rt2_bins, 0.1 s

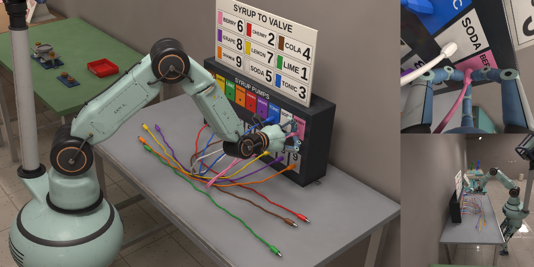R 657 -231 203, 98 0 -20, 10 -86 50, 14, tips 0 -15 131, 13 8 131, -13 7 131. Base. Camera -477 -1204 1101, 52 68 -52, 79 -61 0

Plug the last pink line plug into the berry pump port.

0 126 128 133 128 128 128 206 128 125 129 131 130 128 125 130 128 128 128 128
